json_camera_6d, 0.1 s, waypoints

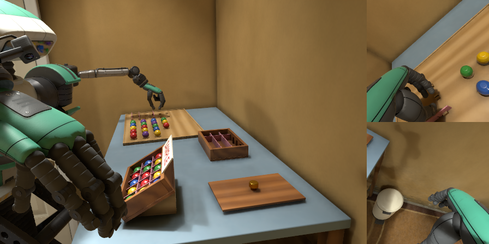R -127 93 284, 5 96 28, 98 1 -20, 96, tips 15 -12 123, 21 106 124, 4 106 125, -13 107 122, -28 104 102. L -146 -82 1416, 7 96 27, -99 9 -6, 17, tips 15 -31 124, 24 -63 126, 6 -63 125, -10 -40 67, -21 -39 60. Base. Camera 377, -5 -96 -28
{"right": {"position": [-0.127, 0.093, 0.284], "rotation": [0.195, -0.281, 0.940, 0.980, 0.006, -0.201], "gripper": 0.096, "thumb": [0.015, -0.012, 0.123], "index": [0.021, 0.106, 0.124], "middle": [0.004, 0.106, 0.125], "ring": [-0.013, 0.107, 0.122], "little": [-0.028, 0.104, 0.102]}, "left": {"position": [-0.146, -0.082, 1.416], "rotation": [0.085, 0.259, -0.962, -0.994, 0.089, -0.064], "gripper": 0.017, "thumb": [0.015, -0.031, 0.124], "index": [0.024, -0.063, 0.126], "middle": [0.006, -0.063, 0.125], "ring": [-0.010, -0.040, 0.067], "little": [-0.021, -0.039, 0.060]}, "base": [0.000, 0.000, 0.000]}

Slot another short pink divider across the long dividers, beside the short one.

{"right": {"position": [-0.127, 0.093, 0.284], "rotation": [0.194, -0.280, 0.940, 0.980, 0.006, -0.201], "gripper": 0.096, "thumb": [0.015, -0.012, 0.123], "index": [0.021, 0.106, 0.124], "middle": [0.004, 0.106, 0.125], "ring": [-0.013, 0.107, 0.122], "little": [-0.028, 0.104, 0.102]}, "left": {"position": [-0.170, -0.080, 1.455], "rotation": [0.193, 0.255, -0.948, -0.979, 0.107, -0.171], "gripper": 0.017, "thumb": [0.014, -0.032, 0.124], "index": [0.024, -0.063, 0.126], "middle": [0.007, -0.063, 0.126], "ring": [-0.010, -0.041, 0.066], "little": [-0.021, -0.039, 0.060]}, "base": [0.000, 0.000, -0.001]}
